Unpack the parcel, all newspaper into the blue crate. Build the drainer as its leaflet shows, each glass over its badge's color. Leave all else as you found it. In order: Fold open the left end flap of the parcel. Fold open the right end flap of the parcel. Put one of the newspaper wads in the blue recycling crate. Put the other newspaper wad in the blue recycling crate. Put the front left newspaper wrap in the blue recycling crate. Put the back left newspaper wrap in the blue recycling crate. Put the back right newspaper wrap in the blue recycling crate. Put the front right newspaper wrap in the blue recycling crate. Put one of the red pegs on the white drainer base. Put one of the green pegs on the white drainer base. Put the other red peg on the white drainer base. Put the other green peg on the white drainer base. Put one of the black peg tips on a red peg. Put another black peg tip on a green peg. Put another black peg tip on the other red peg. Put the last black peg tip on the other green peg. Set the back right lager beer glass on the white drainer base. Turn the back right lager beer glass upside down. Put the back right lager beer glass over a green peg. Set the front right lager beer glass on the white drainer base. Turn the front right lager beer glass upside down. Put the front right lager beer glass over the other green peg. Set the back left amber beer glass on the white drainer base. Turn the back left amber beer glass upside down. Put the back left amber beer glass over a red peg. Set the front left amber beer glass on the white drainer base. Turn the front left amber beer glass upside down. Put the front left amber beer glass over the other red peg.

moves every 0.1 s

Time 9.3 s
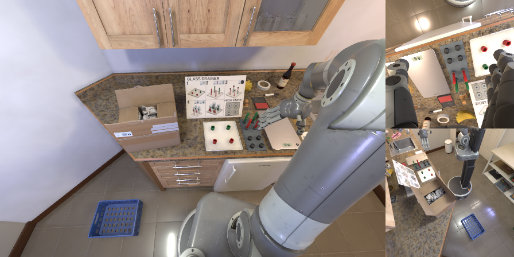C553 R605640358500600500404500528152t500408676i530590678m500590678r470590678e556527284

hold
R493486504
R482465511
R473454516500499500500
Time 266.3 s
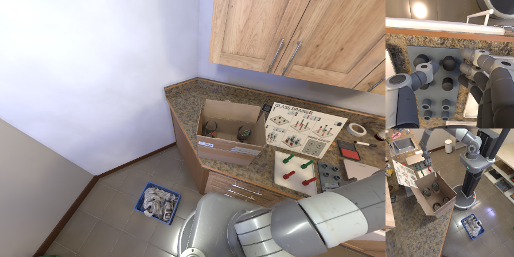C553 R699723297500600500405500532039t500468676i530530678m500530678r470530678e633582277

R499513501
R500504501
hold
Rt500503500i500496500m500496500r500496500
Rt500504500i500495500m500495500r500495500
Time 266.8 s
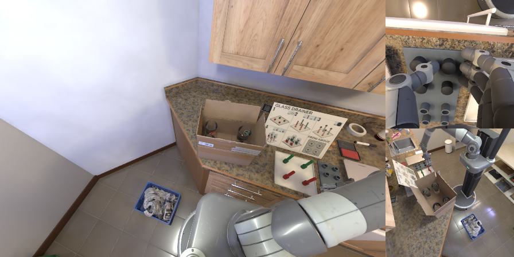C553 R699725297500600500405500532038t500468676i530529678m500530678r470529678e634584278

Rt500504500i500495500m500495500r500495500
Rt500504500i500495500m500495500r500495500
Rt500504500i500495500m500495500r500495500
Rt500504500
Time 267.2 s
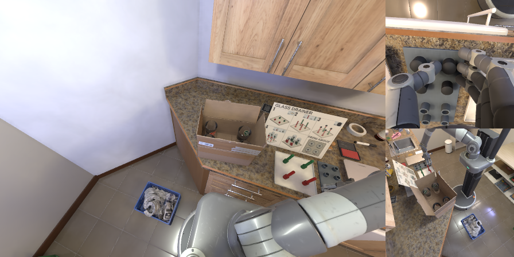C553 R699725297500600500405500532028t500473675i530523678m500523678r470523678e634584278

Rt500504500i500498500r500498500
Rt500501500
Rt500503499i500499499m500497499r500499499
hold
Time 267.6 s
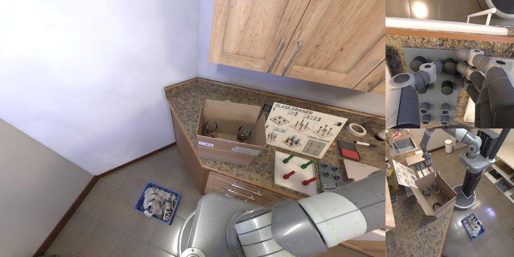C553 R699725297500600500405500532025t500474676i530520678m500523678r470520678e634584278

Rt500504499i500497500m500495499r500498500
Ri500498500r500498500
hold
Rt500504499
hold
R499496500i500499500
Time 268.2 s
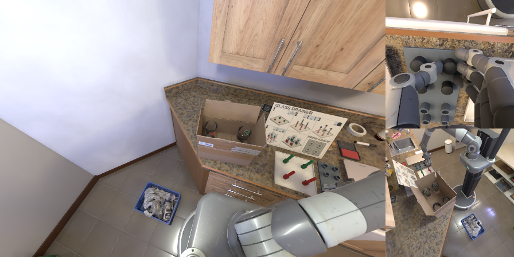C553 R699725297500600500405500532024t500475675i530519678m500523679r470519677e634584278

R500477500
R500457500
R498447500
R497449502t500503499
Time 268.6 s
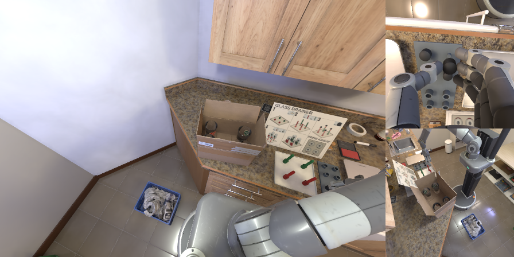C553 R699709297501600500405501532024t500475675i530518677m500523679r470519677e629573276

R492457506
R485465510
R476475515t500502499
R468484520e479478513
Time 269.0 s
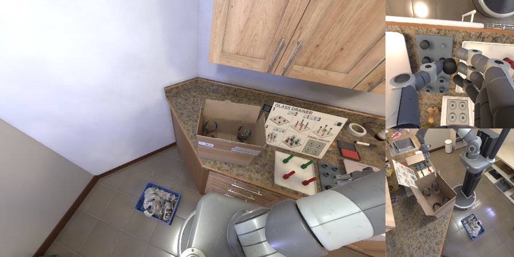C553 R692693301501600500405501532024t500475675i530518677m500523679r470518677e621560276

R461493525
R458497528
R456499528t500503499m500494498
R455500528t500504499r500499500
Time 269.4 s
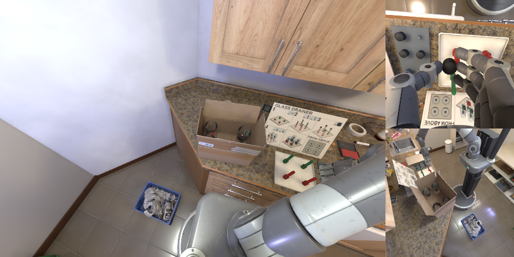C553 R674692313501600500405501532024t500475675i530518677m500523679r470518677e611552283

R455500528
R455500529
R456500529
R459500526
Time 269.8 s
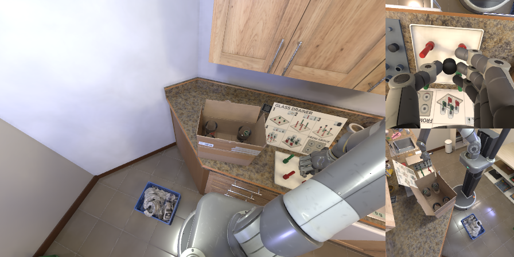C553 R654692325501600500405501532024t500475675i530518677m500522679r470518677e601547289

R474499516
hold
hold
hold
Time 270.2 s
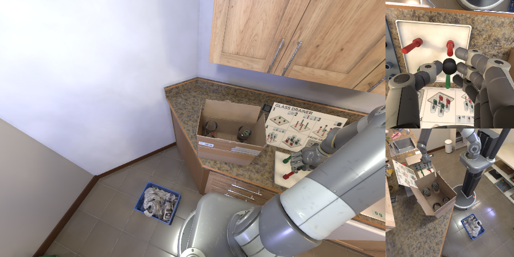C553 R647692329500600500405500532024t500475675i530518677m500522679r470518677e598546291

hold
R499500501
hold
R500500501
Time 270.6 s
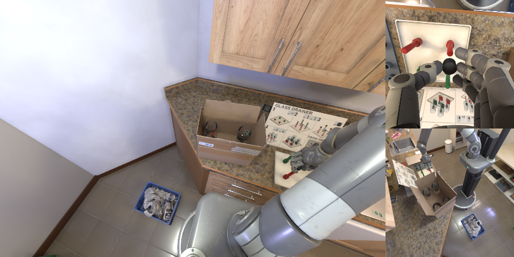C553 R647692330500600500405500532024t500475675i530518677m500522679r470518677e598546291

Rt500503500
hold
hold
Rt500503499m500495498
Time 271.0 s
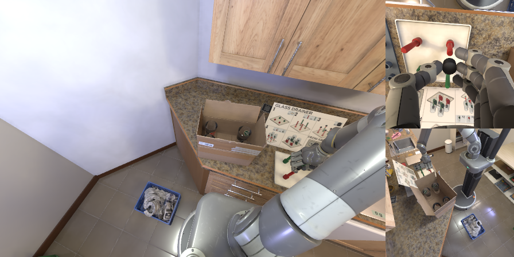C553 R647692330500600500405500532024t500475676i530518677m500522679r470518677e598546291

R498507497t500502499i500501500m500496499r500501500
R496518494
R497522493
R499517496
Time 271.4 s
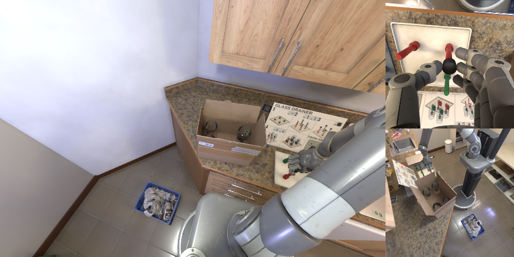C553 R646698328500600500405500532024t500475676i530518678m500522679r470518677e601549292

R499511499t500503499m500495498
R499508500i500499500
R500505500
Rt500504499r500499500
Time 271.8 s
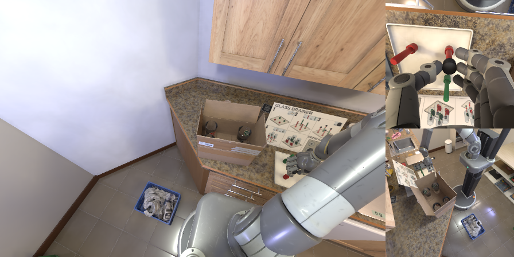C553 R646702328500600500405500532024t500475676i530518677m500522678r470518677e603551294

hold
Rm500495499
hold
hold
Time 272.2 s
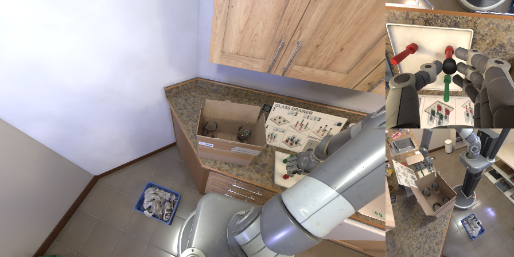C553 R646702328500600500405500532024t500475676i530518677m500523678r470518677e603551294

Rt500503499r500501500
R501500499t500502499i500501500
Rt500502500m500496499
hold
Rm500495498
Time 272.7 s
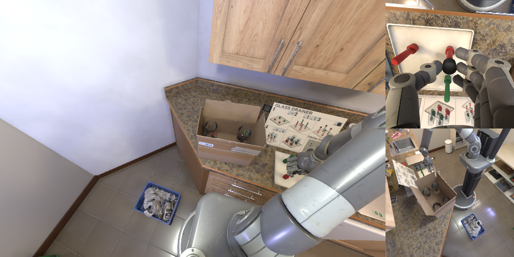C553 R646702327500600500405500532025t500474676i530518677m500522679r470518677e603551294

Rt500503499
R500501500m500495499
R500505500m500496499
R500508500t500502499m500497499
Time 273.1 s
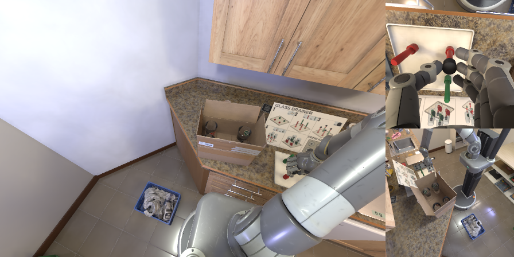C553 R647703327500600500405500532024t500475676i530518678m500522679r470519677e603551294

R500506500t500501500m500499499
Rt500499500i500501500m500501500r500501500
Rt500497500i500503500m500502500r500503500
Rt500496500i500504500m500503500r500504500
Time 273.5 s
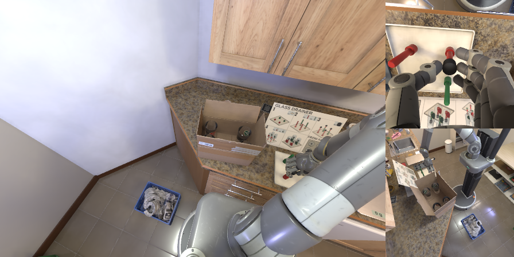C553 R647704327500600500405500532027t500474676i530519678m500524678r470519677e604552294

Rt500495500i500505500m500504500r500505500
Rt500495500i500509500m500506500r500508500
Rr500508501
hold
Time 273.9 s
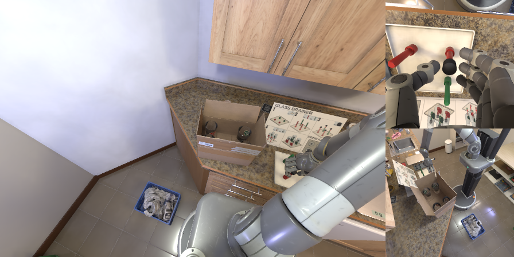C553 R646704327500600500405500532037t500468676i530527678m500529678r470527678e604552294

hold
R500497500r500501500
R504484498e492491497
R511472496
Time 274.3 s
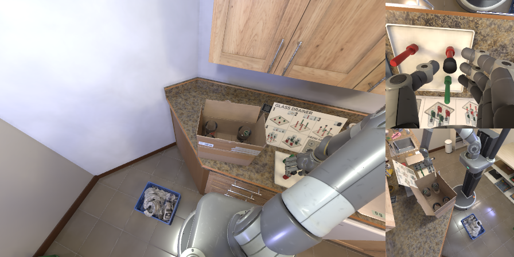C553 R647702327500600500405500532039t500468676i530530678m500530678r470530678e602551294

R525478493
R540492488
R547500487
R548501487
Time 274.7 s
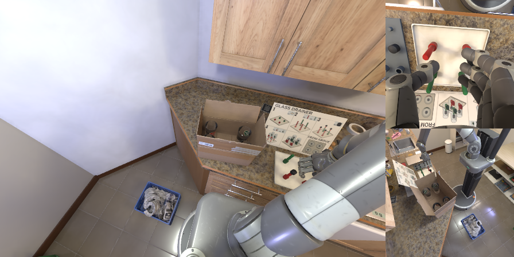C553 R662696323500600500405500532039t500468676i530530678m500530678r470530678e607552289

R546500486
R546500486
R548500487
R547501487
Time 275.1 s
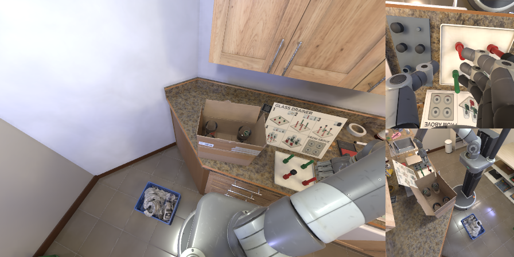C553 R684696317499600500405499532039t500468676i530530678m500530678r470530678e618561285

R543503487
R539507488
R533515491
R525524493
